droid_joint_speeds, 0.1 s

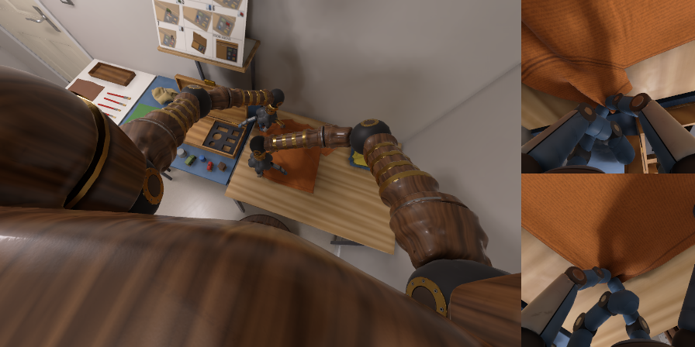R joints 0 64 -119 85 63 -65 -89, 461 136 19, 0 -6 -100, -99 -12 1, 0, tips 0 -8 177, 140 0 161, 0 12 179, 26 0 113. L joints 26 60 -104 61 56 -76 75, 740 229 36, 0 27 -96, -88 -45 -12, 0, tips 0 8 177, -26 0 114, 0 -13 180, -140 0 160. Torso joints 533. Base. Head 18 69. Camera 91 19 972, 34 11 -93, 31 -95 0

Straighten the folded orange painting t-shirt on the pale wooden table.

[0.02, 0.02, 0.02, 0.09, -0.06, -0.03, 0.15, 1.00, 0.000, 0.000, 0.000, 0.000, 0.000, 0.000, 0.000, -0.009, -0.006, 0.000, 0.000, 0.000, 0.01, 0.00, 0.00, 0.02, 0.00, 0.00, 0.01, 1.00, 0.000, 0.000, 0.000, 0.000, 0.000, 0.000, 0.000, 0.000, 0.000, 0.000, 0.000, 0.000, 0.000, 0.000, 0.000, 0.00, 0.00, 0.00]
